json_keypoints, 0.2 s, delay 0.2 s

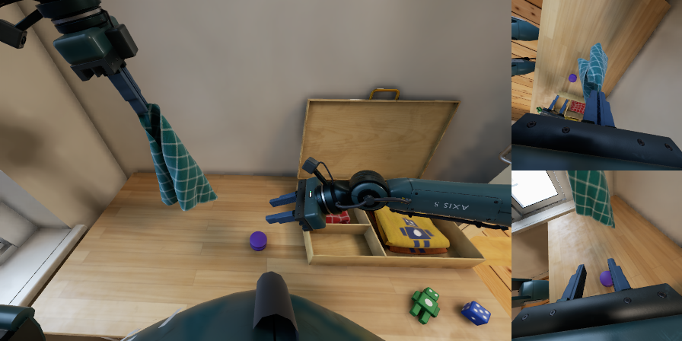R 396 -18 935, 14 81 -57, 98 -18 -1, 40. L 443 246 1174, 16 -14 -98, 96 26 12, 2. Base. Head 4 42. Camera 113 6 1320, 74 5 -67, 7 -100 0
{"right": {"points": [379.5, -115.1, 1004.2, 366.7, -13.0, 935.5, 425.9, -23.6, 935.0]}, "left": {"points": [423.8, 262.4, 1291.8, 453.3, 248.7, 1175.8, 431.9, 243.0, 1173.2]}, "base": [0.0, 0.0, 0.000], "head": [0.070, 0.732]}

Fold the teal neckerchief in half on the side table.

{"right": {"points": [379.4, -115.0, 1004.3, 366.5, -12.9, 935.5, 425.8, -23.5, 935.0]}, "left": {"points": [361.3, 273.1, 1281.0, 392.0, 259.7, 1165.1, 367.8, 253.2, 1162.2]}, "base": [0.0, 0.1, 0.000], "head": [0.069, 0.732]}
